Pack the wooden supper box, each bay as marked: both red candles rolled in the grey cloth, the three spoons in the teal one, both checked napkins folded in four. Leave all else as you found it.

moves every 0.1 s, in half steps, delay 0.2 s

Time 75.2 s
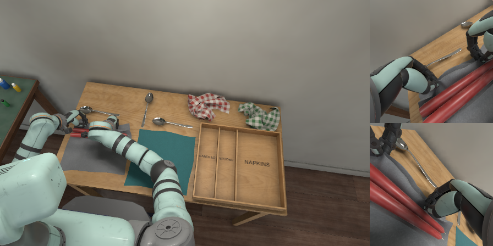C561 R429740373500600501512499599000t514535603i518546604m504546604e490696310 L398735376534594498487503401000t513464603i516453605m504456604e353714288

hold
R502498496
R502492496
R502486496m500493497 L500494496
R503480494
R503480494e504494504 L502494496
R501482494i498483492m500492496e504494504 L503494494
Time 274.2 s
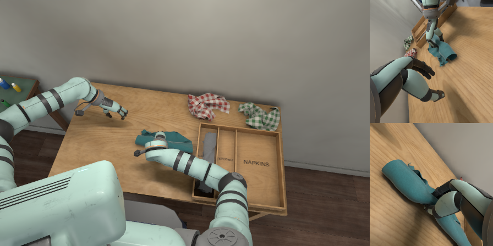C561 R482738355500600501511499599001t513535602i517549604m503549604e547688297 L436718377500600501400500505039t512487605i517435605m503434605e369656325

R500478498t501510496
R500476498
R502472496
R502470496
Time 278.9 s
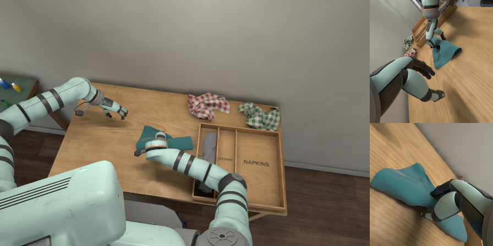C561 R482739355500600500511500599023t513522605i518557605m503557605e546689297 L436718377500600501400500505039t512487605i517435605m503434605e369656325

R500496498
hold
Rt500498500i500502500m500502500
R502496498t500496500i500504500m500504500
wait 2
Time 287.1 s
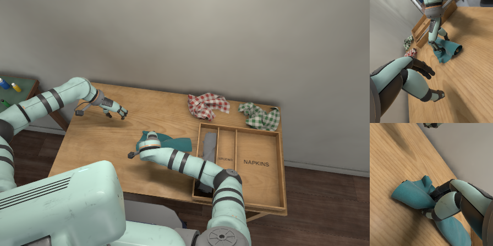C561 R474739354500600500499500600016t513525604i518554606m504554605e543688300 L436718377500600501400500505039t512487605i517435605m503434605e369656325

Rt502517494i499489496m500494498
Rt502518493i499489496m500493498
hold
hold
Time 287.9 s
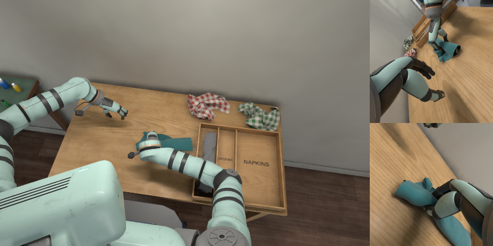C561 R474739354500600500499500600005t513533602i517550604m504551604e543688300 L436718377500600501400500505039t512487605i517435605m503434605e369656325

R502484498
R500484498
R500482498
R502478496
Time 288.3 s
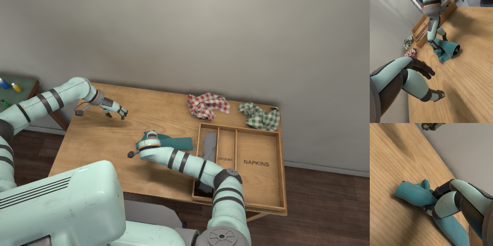C561 R474736355500600500499500600005t513533602i517550604m503551604e543687300 L436718377500600501400500505039t512487605i517435605m503434605e369656325

R504476496m500494498e503490506
R504476498e503488508
R502476498
R502480498i500488496
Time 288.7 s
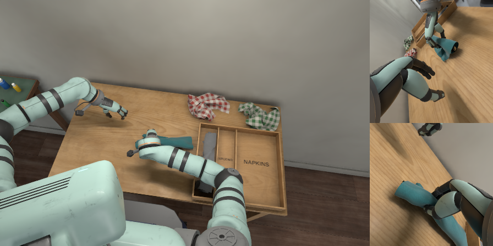C561 R474733354500600500499500600005t513533602i517550604m503551605e543686301 L436718377500600501400500505039t512487605i517435605m503434605e369656325

R502484498t501514495
hold
R502494498
Rt502515494i499488495m501494497
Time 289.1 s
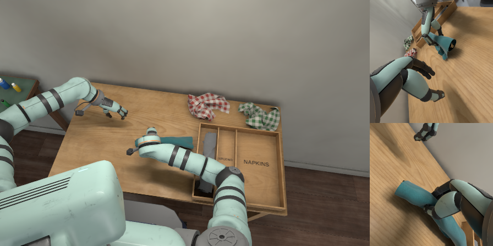C561 R474729354500600500499500600004t513533603i518550605m503550605e544685301 L436718377500600500400500505039t512487605i517435605m503434605e369656325

hold
hold
hold
hold
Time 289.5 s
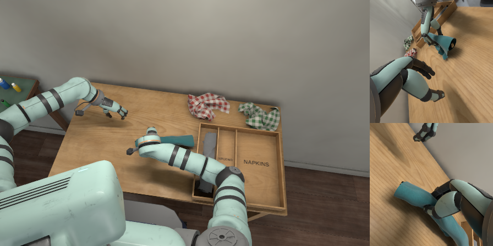C561 R474729354500600500499500600004t513533603i518550605m504550605e544685301 L436718377500600501400500505039t512487605i517435605m503434605e369656325

hold
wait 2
R502490496
R504484496500498500500
R506480497
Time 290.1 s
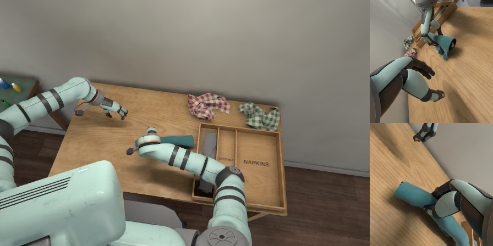C561 R474729354500600500499500600004t513533603i518550605m504550605e544685301 L436718377500600501400500505039t512487605i517435605m503434605e369656325

R507476495500498500500
R509474495
R509474495500496500500
R510474495
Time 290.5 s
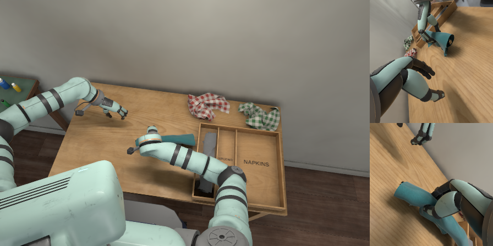C561 R476724354500600500497500600004t513533603i518550605m504550605e546684302 L436718377500600501400500505039t512487605i517435605m503434605e369656325

R510474495500498500500
R513476493500496500500
R515476491500492500500
R517474489500490500500e526482504
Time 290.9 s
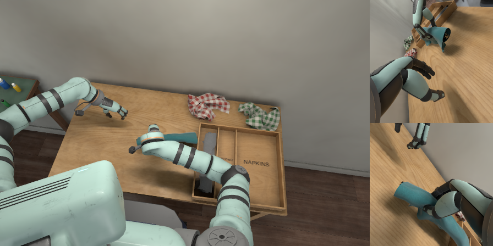C561 R478719353500600500494500600004t513533603i518550605m504550605e549683302 L436718377500600501400500505039t512487605i517435605m503434605e369656325

R521474490500490500500
R521478490500492500500
R519478490500492500500
R517482489500490500500
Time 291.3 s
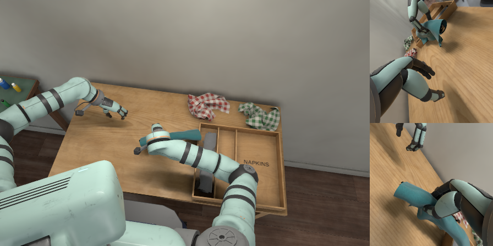C561 R482715351500600501487499599004t513533603i518549605m504550605e555680302 L436718377500600501400500505039t512487605i517435605m503434605e369656325

R513486493500492500500
R507490495500496500500
hold
hold
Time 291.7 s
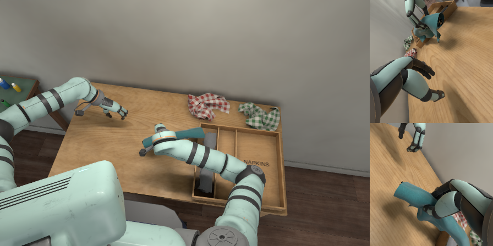C561 R484712350500600501482499598004t513533603i518549605m504550605e559678301 L436718377500600501400500505039t512487605i517435605m503434605e369656325

hold
hold
hold
hold
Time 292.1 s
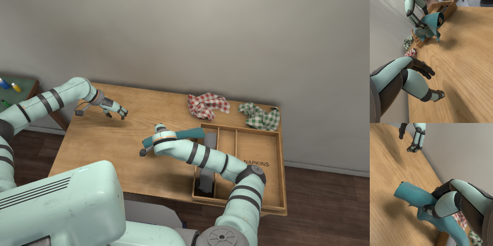C561 R484712350500600501482499598004t513533603i518549605m504550605e559678301 L436718377500600501400500505039t512487605i517435605m503434605e369656325

hold
hold
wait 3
R512496495500490500500 L508496497
R527496490500480500500 L516494495
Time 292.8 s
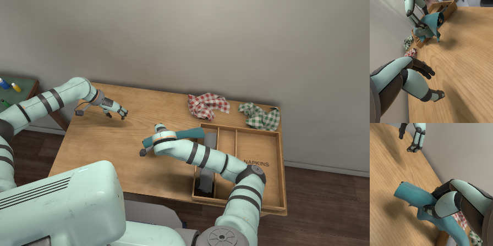C561 R484712350500600501482499598004t513533603i518549605m504550605e559678301 L436718377500600501400500505039t512487605i517435605m503434605e369656325

R535494487500476500500 L523492494
R539494485500476500500 L527492494
R544496484500476500500 L529492495
R546496482500478502500 L529492495500498500500
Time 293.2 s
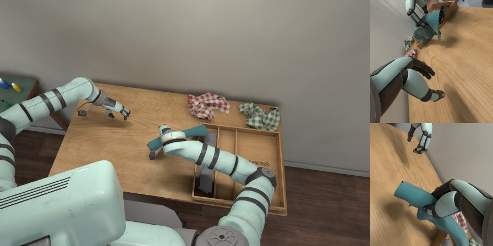C561 R491712348500600501465499594004t513533603i518549605m504550605e568674297 L440718377500600500400500505039t512487605i517435605m503434605e371656326

R550494482500478502500 L531494493
R554494481498476500500 L535494493500500500500
R554496481498476500500 L535492493
R554496481500478500500 L535490493
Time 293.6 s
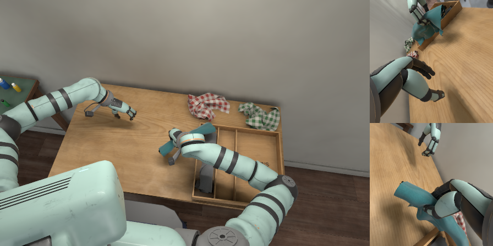C561 R501712345500600501451499587004t514533603i518549605m504550604e577670291 L446717376499600500400499504039t512487605i517435605m503434605e374656328

R554496481500478500500 L535492491e521494514
R554496481500478500500 L535492491
R552496481498476500500 L537492493
R550496480498476500500 L535492493
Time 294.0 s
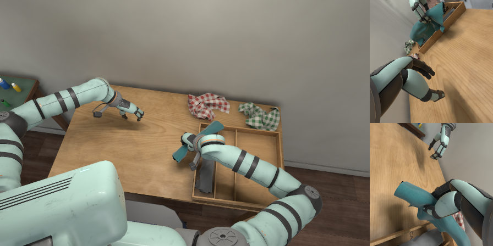C561 R514711340499600501435499576004t514533603i517549605m504550604e590660280 L455716374499600500400499504039t512487605i517435605m503434605e379655331

R550496482500478500500 L535492491500500498500
R552498483500478500500 L537492489500500496500
R552498481500478500500 L541492488501500494500
R554498479500478500500 L545492486501500494500
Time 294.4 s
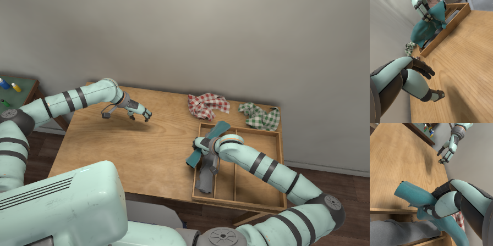C561 R524711337499600501424499565004t514533603i517549605m504550604e595653274 L462715373500600500400500504039t512487605i517435605m503434605e383655332

R558498479500478500500 L545492486501500494500
R558498479500478498500 L546492484501500494500
R556500479498478498500 L548490482499500494500
R554500479498478500500 L546490484501500494500
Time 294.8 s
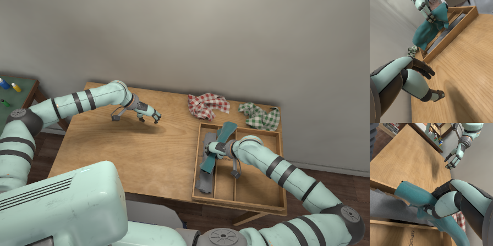C561 R539712332499600501413499550004t514533603i517549605m504550604e599644265 L474714370505600500400505504039t512487605i517435605m503434605e389657334

R550500480500478500500 L544492484501500494500
R546500480500476500500 L542494484501500494500
R542498482500476500500 L535494487501498494500e524498504
R537498485500478498500 L531492487501500494500
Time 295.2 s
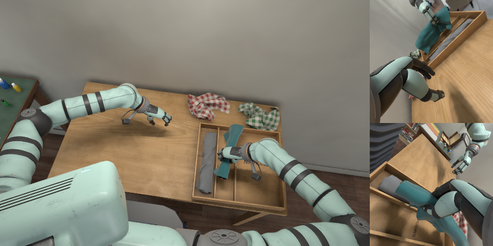C561 R550713327499600500406499534003t514533603i517549605m504549604e601642260 L485713367509600500400509504039t512487605i517435605m503434605e395658335

R529498487500478498500 L525492490501500494500
R521498490498480500500 L517496491499500494500
R510498495498488500500 L507496495
hold
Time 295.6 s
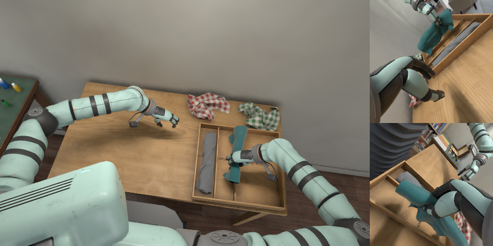C561 R557713325499600500402499519003t515533603i517549604m504549604e601641259 L491712365512599500401512504039t512487605i517435605m503434605e398657335

R498496498500500498500 L498496498
hold
hold
hold
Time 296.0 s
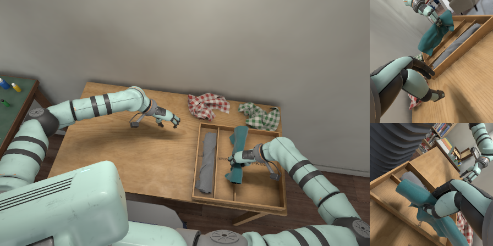C561 R558713325499600500401499516003t515533603i517549604m504549604e601642259 L491712365513599499401513504039t512487605i517435605m503434605e399658335

hold
R496494498 L494498499
hold
R496496498 L496496498
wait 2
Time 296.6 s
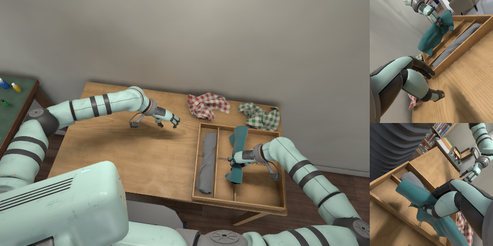C561 R558713324499600500401499516003t515533603i517549604m504549604e601642259 L491712365513599499401513504039t512487605i517435605m503434605e398658335

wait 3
R500500498
R502506498500498500500
R504510496
R505512494500498500500
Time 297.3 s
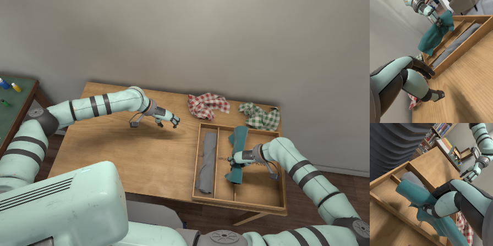C561 R558714324499600500401499516003t515533603i517549604m504549604e601642259 L491712365513599499401513504039t512487605i517435605m503434605e398658335

R504514496
R502512498500498498500
R498512498
R494512499
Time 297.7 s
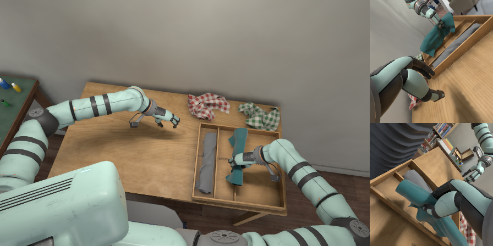C561 R560718324499600500401499515003t515533603i517549604m504549604e600645259 L491712365513599499401513504039t512487605i517435605m503434605e398658335

R492510499
R488510499
R486512499
R486512499
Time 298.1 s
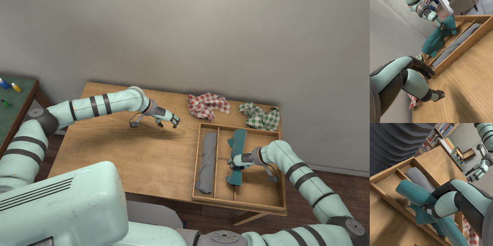C561 R559721324499600499401500514003t515533603i517549604m504549604e600647260 L491712365513599499401513504039t512487605i517435605m503434605e398658335

R484510501
R480510500
R478510500
R476508500
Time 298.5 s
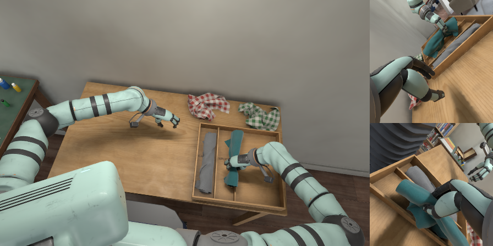C561 R556725325499600499401500514003t515533603i517549604m504549604e599651262 L491712365513599499401513504039t512487605i517435605m503434605e398658335

R476508502e495510514
R478508502e495508514
R482510500e495512510
R488510499e495514508
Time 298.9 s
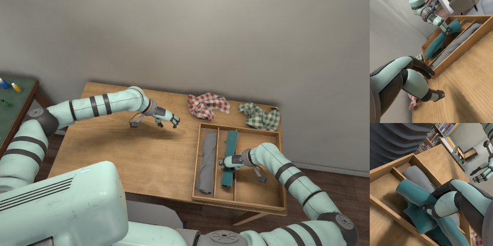C561 R551728325500600499401500514003t515533603i517549604m504549604e598653264 L491712365513599499401513504039t512487605i517435605m503434605e398658335

R496512498e496512504
R502512496
R506512497
R506512497
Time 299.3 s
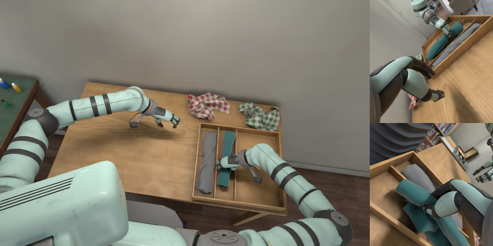C561 R549731325500600499401500514003t515533603i517549604m504549604e597655265 L491712365513599499401513504039t512487605i517435605m503434605e398658335

R506510497
R504506498
R504504498
R502504498
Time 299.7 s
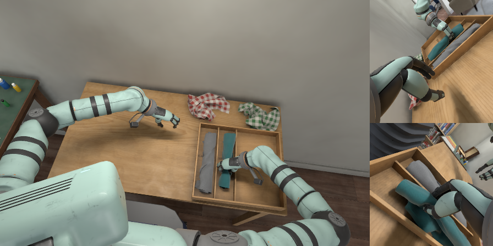C561 R551734325499600499401499514003t515533603i517549604m504549604e597657264 L491712365513599499401513504039t512487605i517435605m503434605e398658335

hold
hold
hold
R498496498
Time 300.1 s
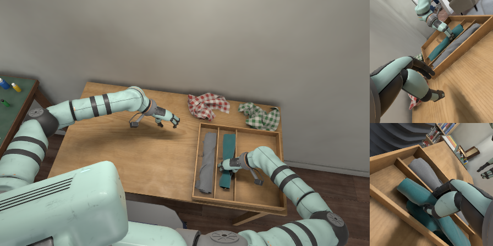C561 R552736325499600500401500514003t515534603i517549604m504549604e596658264 L491712365513599499401513504039t512487605i517435605m503434605e398658335

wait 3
R500498498
R500500498
hold
Rm500495499
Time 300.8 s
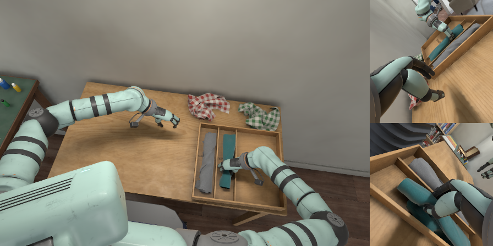C561 R552736325500600500401500514003t515534603i517549604m504549604e596658264 L491712365513599499401513504039t512487605i517435605m503434605e398658335

Rt500510496i500492497m500497499
Rt499499500i500499500m499502501
R500496498t498492502i500504501m499505501
Rt498491502i500505501m499506501
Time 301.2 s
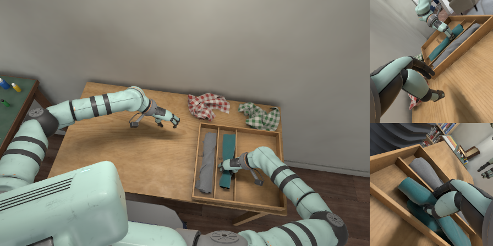C561 R552736325500600500401500514003t514533603i518549605m504549604e596658264 L491712365513599499401513504039t512487605i517435605m503434605e398658335

Rt498491501i500505500
Rt499496500m500502500
Rt500499500i500501500
Rt500499500i500502501m500502500
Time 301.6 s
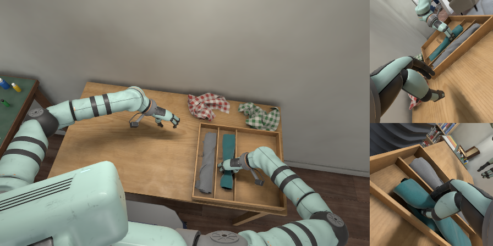C561 R553736325500600500401500514018t513524605i518554605m503554605e596658264 L491712365513599499401513504039t512487605i517435605m503434605e398658335

Rt500498500i500502500m500503500
Ri500502500
hold
Rt500498500i500502500m500502500
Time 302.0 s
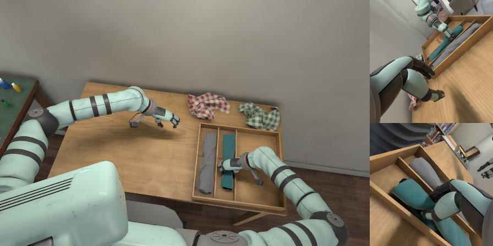C561 R553736325500600500401500514022t512522605i518556605m503557605e596658264 L491712365513599499401513504039t512487605i517435605m503434605e398658335

Rt500497500i500503500m500503500
R498496498
hold
Rt500498500i500502500m500502500
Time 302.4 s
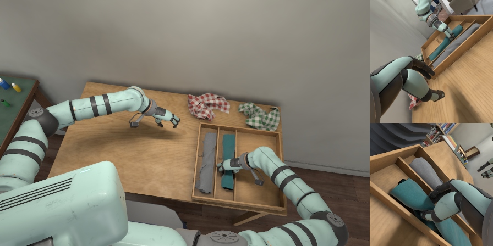C561 R553736325500600500401500514027t512520605i518559605m503560605e596658264 L491712365513599499401513504039t512487605i517435605m503434605e398658335

Rt500497500i500503500m500503500
hold
hold
Rt500498500i500501500
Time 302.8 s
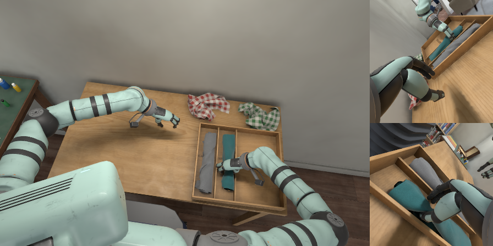C561 R553736325500600500401500514032t512517605i518562605m503562605e596658264 L491712365513599499401513504039t512487605i517435605m503434605e398658335

R498492498i500501500
R498488498i500502500m500501500
R498482498i500501500
R498478498t501499500i500501500m500502500
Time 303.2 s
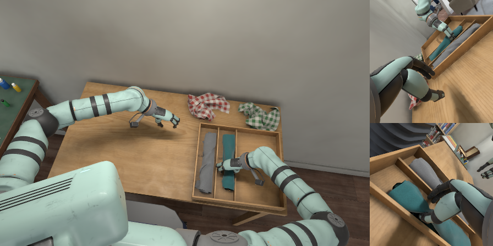C561 R553735325500600500401500514035t512515605i518563605m503563605e597657264 L491712365513599499401513504039t512487605i517435605m503434605e398658335

R496476496i500501500
R497474494t500498500i500502500m500502500
R497470490t500498500i500502500
R496468482t500497500i500502500m500502500
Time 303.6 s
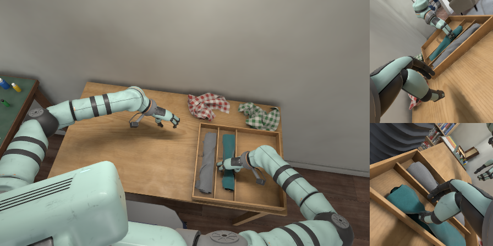C561 R552730324500600500401500514038t513514605i518565605m503565605e598654263 L491712365513599499401513504039t512487605i517435605m503434605e398658335

R496468478t500497500i500502500m500502500
R496472478
R497484486
hold
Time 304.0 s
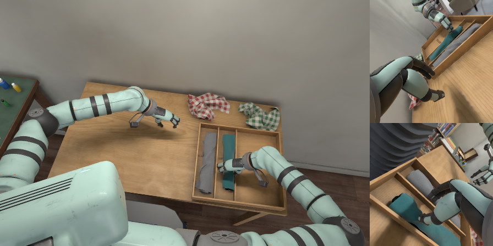C561 R552724320500600500401500514043t513511605i518567605m503567605e600648259 L491712365513599499401513504039t512487605i517435605m503434605e398658335

hold
hold
R499492506502510502500i500501500 L498496502502492500500
R501488514502520504500t500499500m500501500 L496496504502484498500
